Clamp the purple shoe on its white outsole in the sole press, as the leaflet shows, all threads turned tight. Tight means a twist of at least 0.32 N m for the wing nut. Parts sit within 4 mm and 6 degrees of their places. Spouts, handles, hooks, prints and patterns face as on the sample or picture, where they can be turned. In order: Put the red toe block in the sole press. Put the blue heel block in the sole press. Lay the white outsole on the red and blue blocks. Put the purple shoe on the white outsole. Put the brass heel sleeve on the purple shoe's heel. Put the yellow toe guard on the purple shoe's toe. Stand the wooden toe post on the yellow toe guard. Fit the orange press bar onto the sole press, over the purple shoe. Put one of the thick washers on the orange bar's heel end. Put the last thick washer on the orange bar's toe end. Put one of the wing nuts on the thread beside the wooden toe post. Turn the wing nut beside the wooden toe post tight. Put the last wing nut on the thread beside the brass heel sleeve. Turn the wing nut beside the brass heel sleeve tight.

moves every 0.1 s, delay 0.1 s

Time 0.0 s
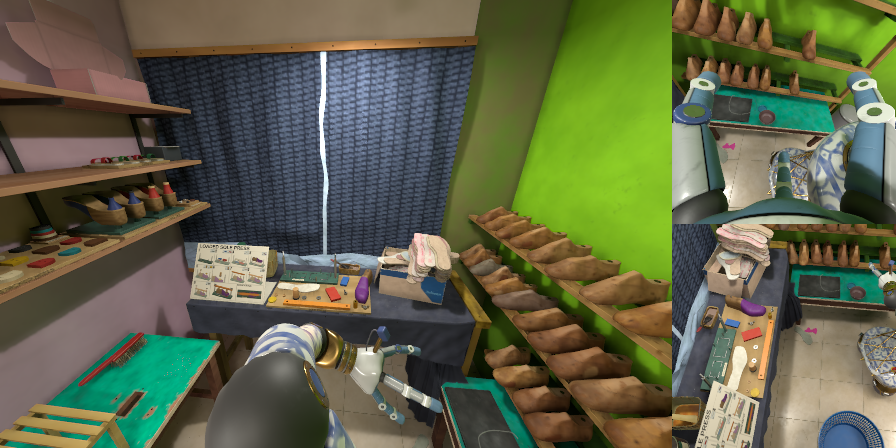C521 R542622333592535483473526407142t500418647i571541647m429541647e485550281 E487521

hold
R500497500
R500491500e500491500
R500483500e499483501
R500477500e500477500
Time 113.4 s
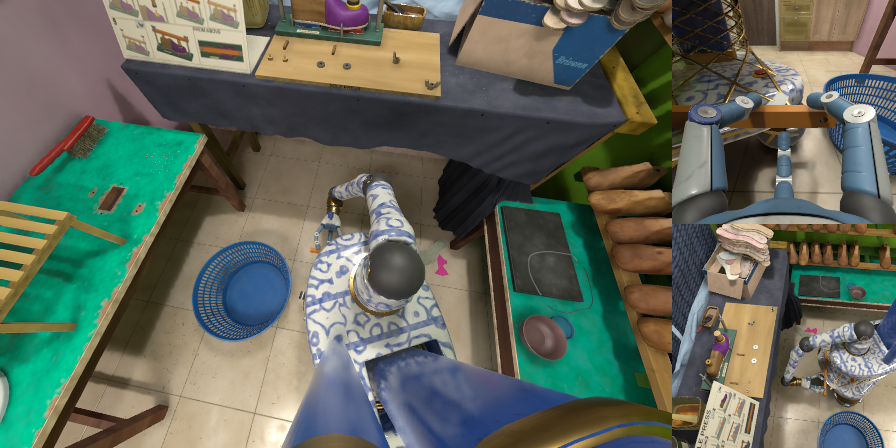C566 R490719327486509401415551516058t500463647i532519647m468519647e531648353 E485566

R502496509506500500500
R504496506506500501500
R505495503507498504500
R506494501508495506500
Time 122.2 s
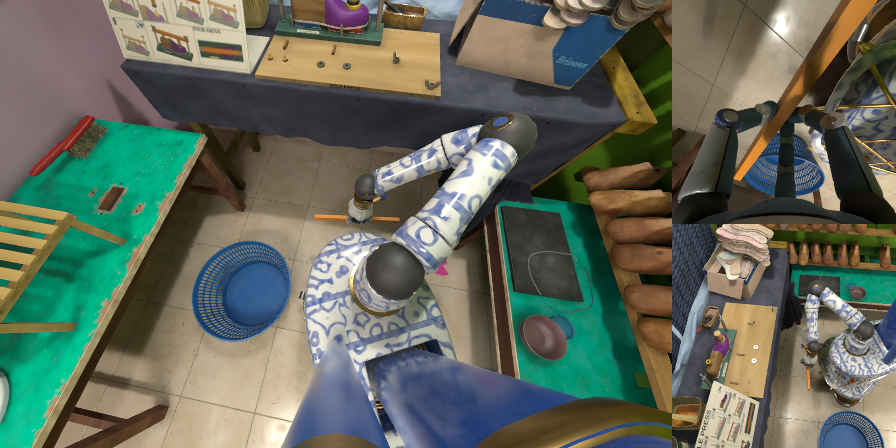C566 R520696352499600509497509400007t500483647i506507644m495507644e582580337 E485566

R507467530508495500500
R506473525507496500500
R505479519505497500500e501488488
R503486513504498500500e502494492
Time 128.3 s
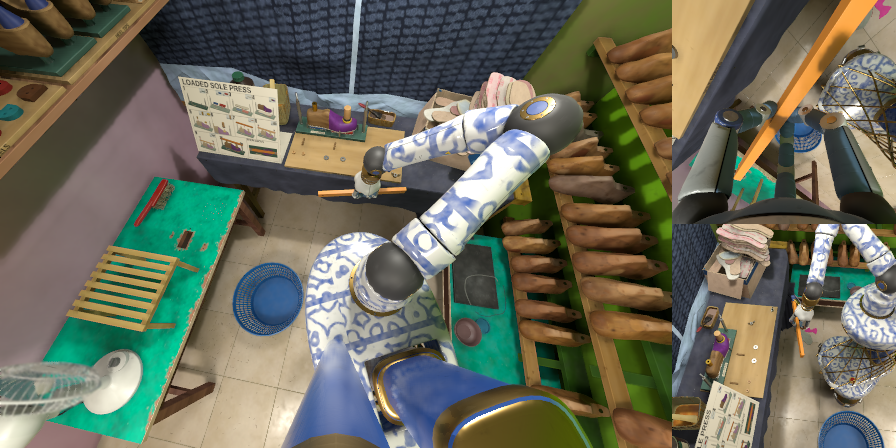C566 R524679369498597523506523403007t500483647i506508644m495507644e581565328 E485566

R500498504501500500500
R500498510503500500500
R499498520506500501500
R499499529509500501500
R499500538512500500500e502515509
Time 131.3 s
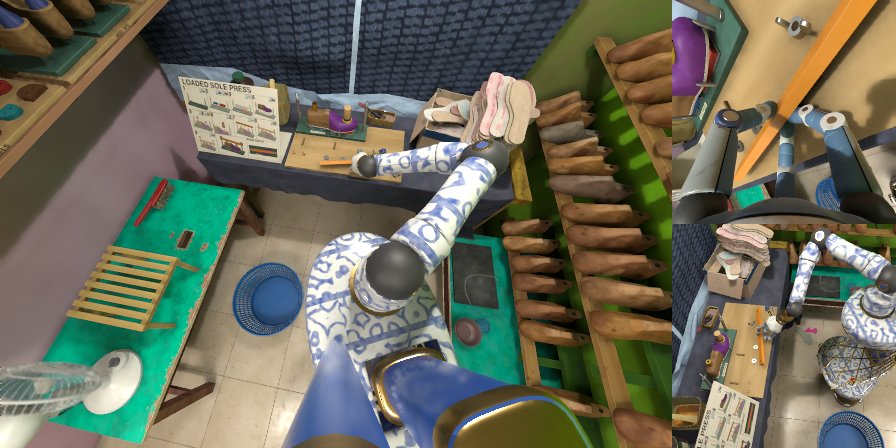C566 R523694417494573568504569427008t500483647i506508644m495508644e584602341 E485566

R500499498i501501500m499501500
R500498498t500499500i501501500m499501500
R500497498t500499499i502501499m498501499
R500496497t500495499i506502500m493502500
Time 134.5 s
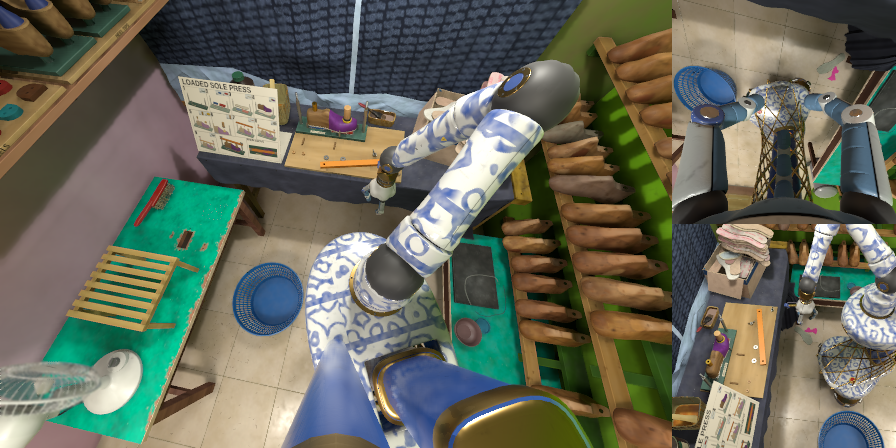C566 R538685361501600502589500455052t500466647i530517647m471517646e569554328 E485566

R500500499
hold
hold
R500500500 B504500500
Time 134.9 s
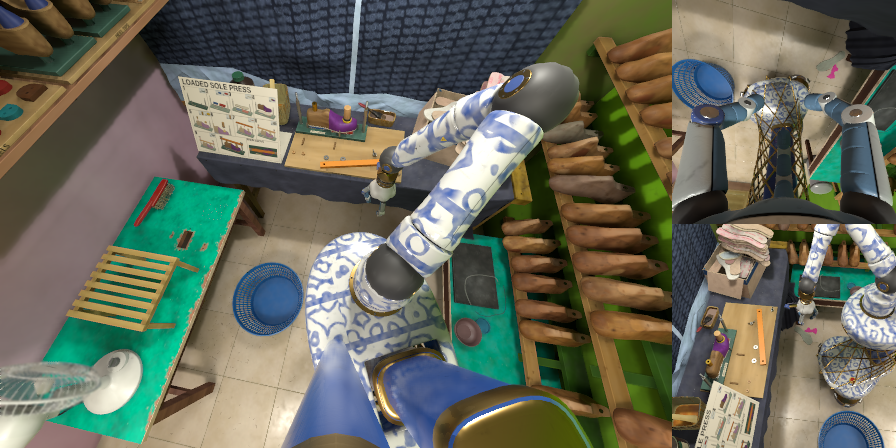C566 R538685360501600501590499456052t500466647i530517647m471517646e570555329 E485566

B510500500
B517500500
B524499500
B530499500
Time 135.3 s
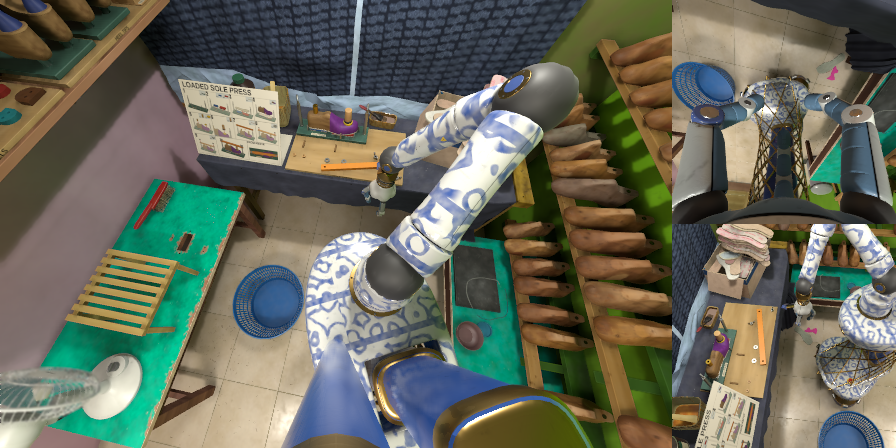C566 R538685360501600501590499456052t500466647i530517647m471517646e570555328 E485566

B536499501
B540499501
B543499500
B545499500
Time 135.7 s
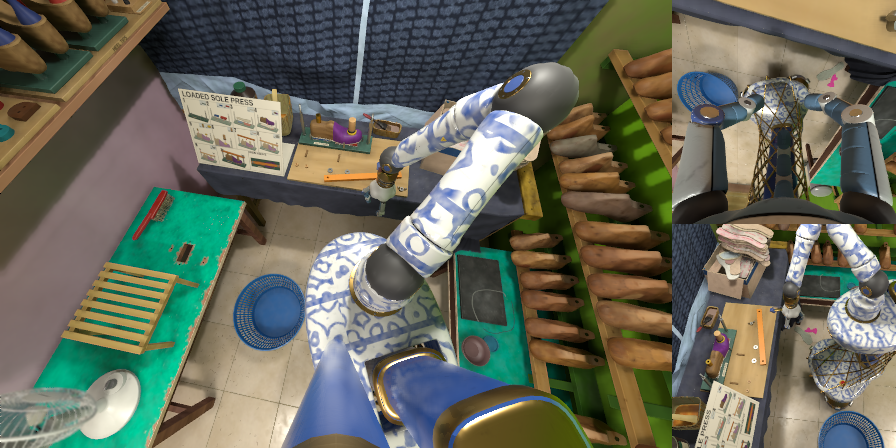C566 R538685360501600501590499456052t500466647i530517647m471517646e570555327 E485566

B546499500
B546499501
B544499500
B542499500
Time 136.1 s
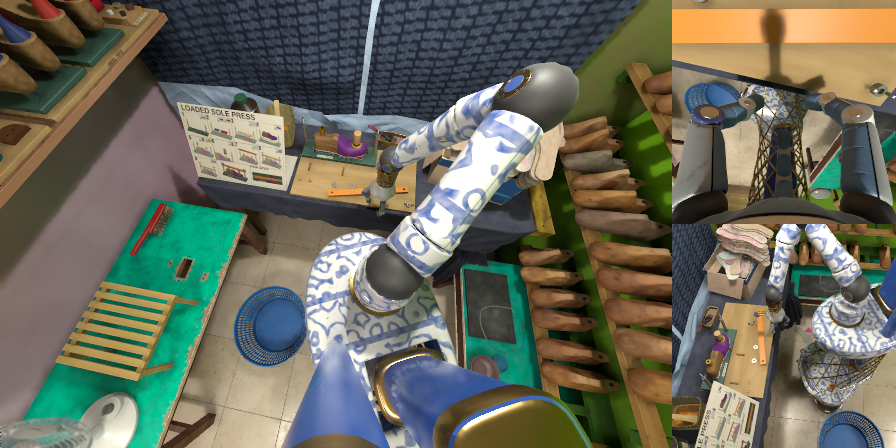C566 R538685360501600501590499456052t500466647i530517647m471517646e570555326 E485566

B538499500
B533500501
B528500501
B521500500
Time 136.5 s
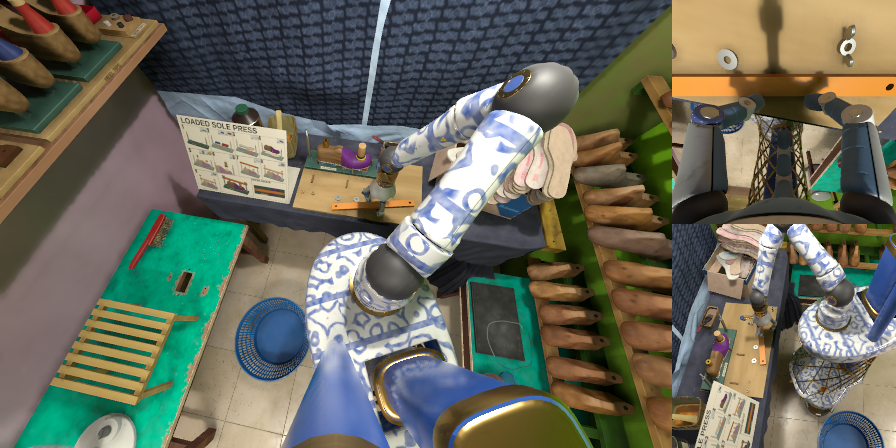C566 R538685360501600501590499456052t500466647i530517647m471517646e570555327 E485566

B514499500
hold
hold
hold
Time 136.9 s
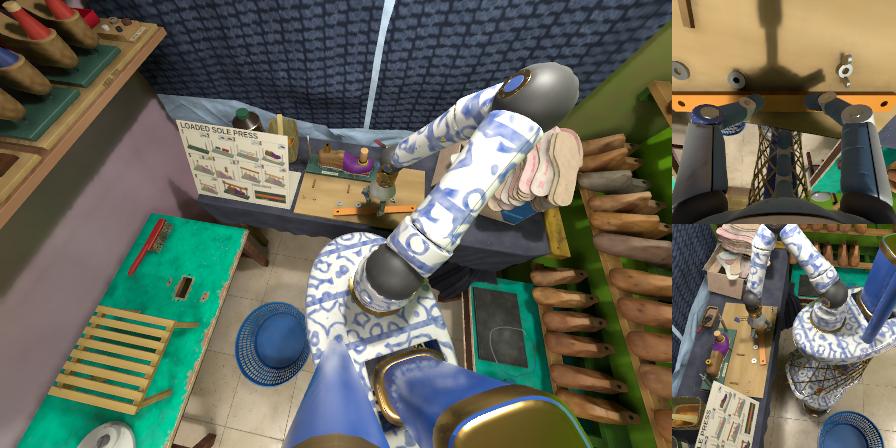C566 R538685360501600501590499456052t500466647i530517647m471517646e570555329 E485566

hold
hold
hold
R499507501
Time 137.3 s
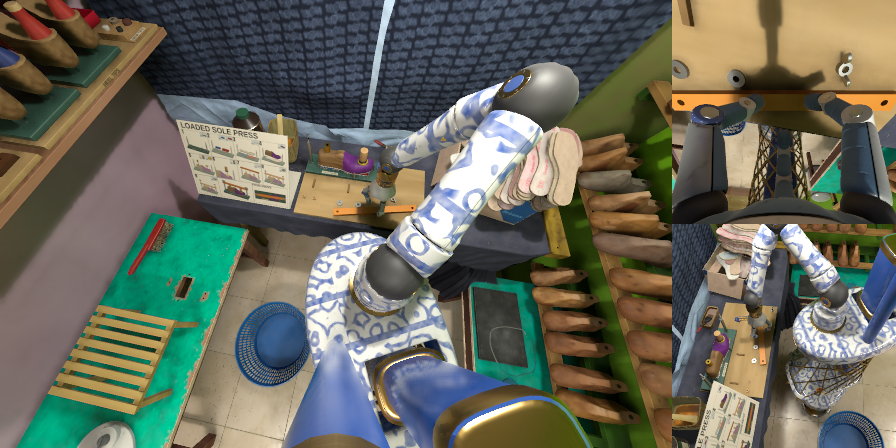C566 R538685360501600501590499456052t500466647i530517647m471517646e570555329 E485566

R498514503
R499517503
R500517501
R500515500
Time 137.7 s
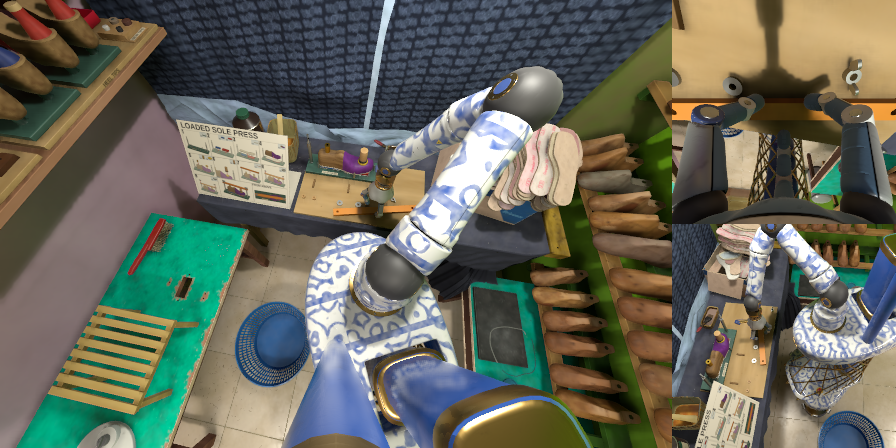C566 R538691361501600501590499456052t500466647i530517647m471517646e569558333 E485566

R499511500
R500506500
hold
hold
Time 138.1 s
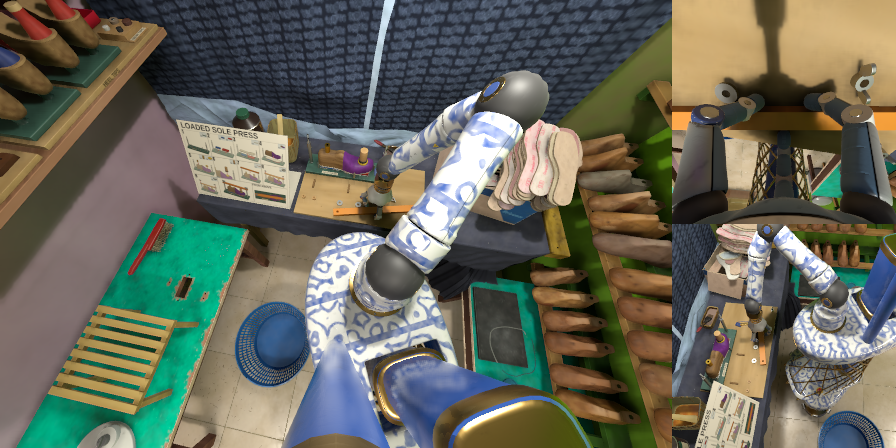C566 R538695361501600501590499456052t500466647i530517647m471517646e569562336 E485566

hold
Rt500509500i490494500m509495500
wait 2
Rt500504500i495498500m506496500
Rt500505499i494498499m510494498
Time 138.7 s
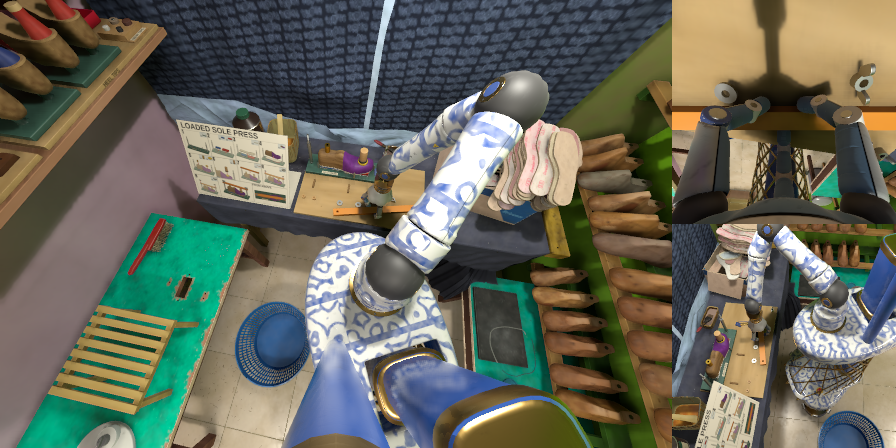C566 R538695361501600501590499456037t500473647i523512647m476514647e569562336 E485566

Rt500506499i492498499m514492497
Rt500507498i490498498m516491495
Rt500508497i489499497m517490493
Rt500508496i488499495m519490491
Rt500509496i488500495
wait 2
R500492500
R500482500500501500500
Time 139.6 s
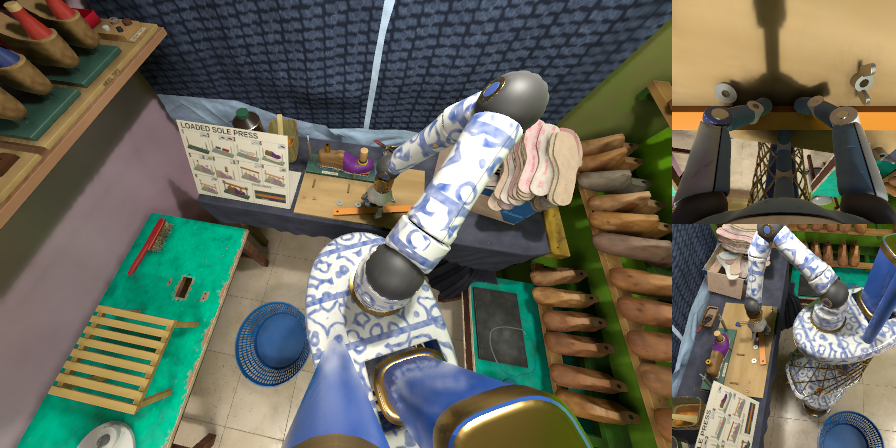C566 R538695361501600501590499456033t500476646i520511647m477513648e569562336 E485566

R499470500500502500500
R500460500500503500500
R499453501500503500500
R498449503500503500500
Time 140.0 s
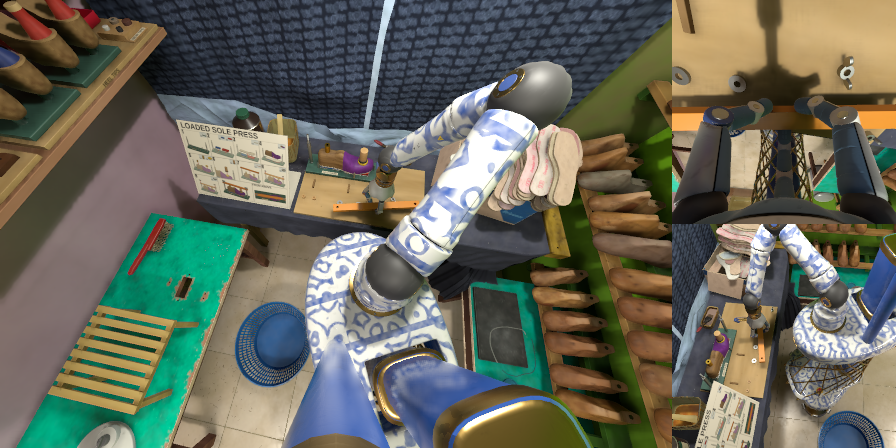C566 R538684361501600501589499454033t500476646i520511647m477514648e568553328 E485566

R495448510500504501500
R491451516500504501500
R487458525500504500500
R482466533499504500500
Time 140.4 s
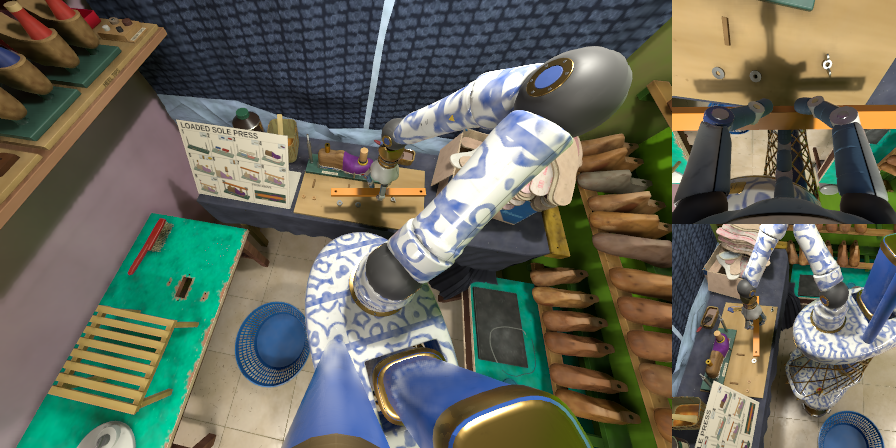C566 R536663365501600501586499449032t500477646i520511647m477514648e566543316 E485566

R478475539499503501500
R477482543500504501500
R476488544500504500500
R475490544500504500500
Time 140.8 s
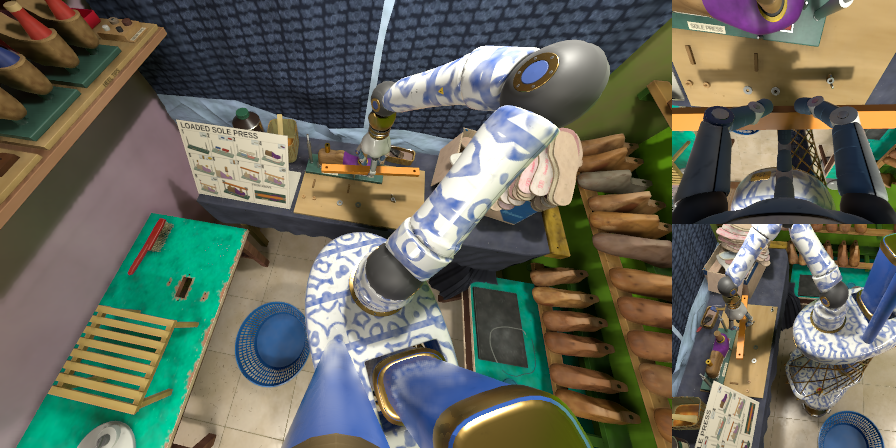C566 R527651380501600500583499444032t500477646i520510647m477514648e563545322 E485566

R475491545500503500500
R477491544501503500500
R478492541501503500500
R480494536501503499500
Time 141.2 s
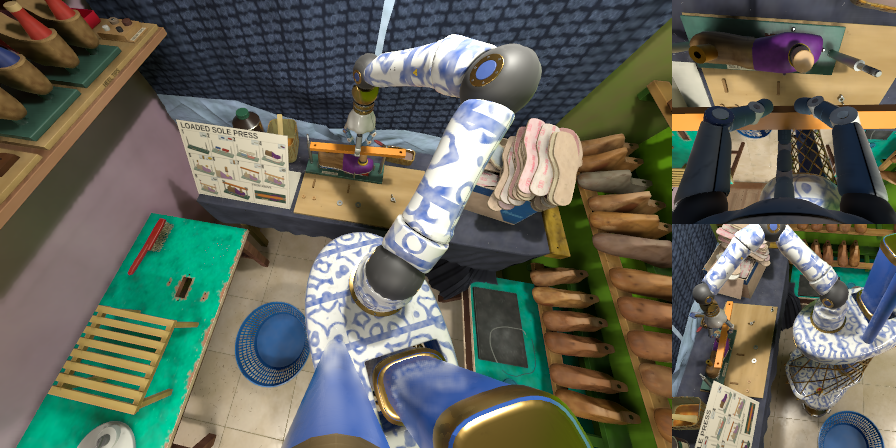C566 R516648399501600500580499440032t500477646i520511647m477514648e556553336 E485566

R484497528501503499500
R489500520501503500500
R494500511
hold
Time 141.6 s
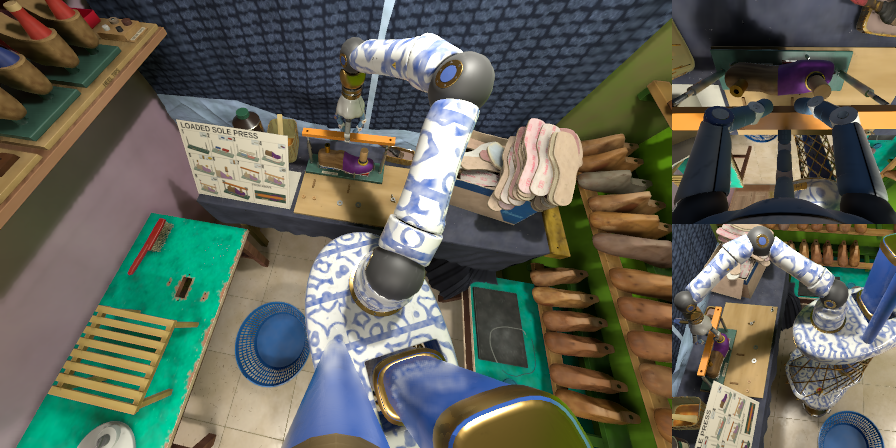C566 R509647411501600500577499436032t500477646i520510647m477514648e549561345 E485566

hold
hold
hold
hold
